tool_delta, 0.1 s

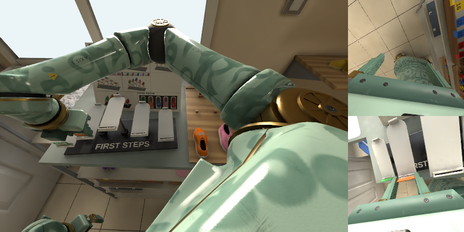R -289 334 222, -16 94 29, 99 15 5, 43. L -322 639 -23, 0 100 0, 65 0 76, 110. Base. Head -50 49. Camera 1299, 0 76 65, 100 0 0

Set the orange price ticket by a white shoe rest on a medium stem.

R498501504499500500490 L500500500 B500500500
